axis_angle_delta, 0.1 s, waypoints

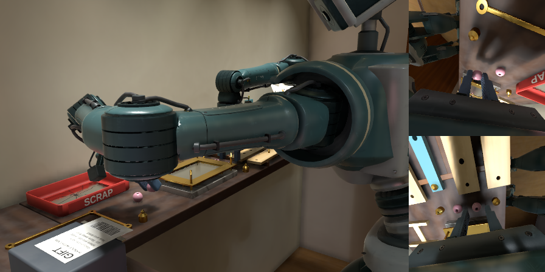R 386 -30 891, 0 0 -100, -100 -10 0, 36. L 378 289 904, -15 -57 -81, 98 4 -20, 21. Base. Camera -194 821 1191, 60 -76 -23, -79 -62 -2

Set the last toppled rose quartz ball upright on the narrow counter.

right position: 0.0 0.0 0.1
left position: -0.7 -0.9 -3.6; rotation: -0.55 -0.73 -0.41 16.0; gripper: 1.9
base: 0.0 0.0 0.0
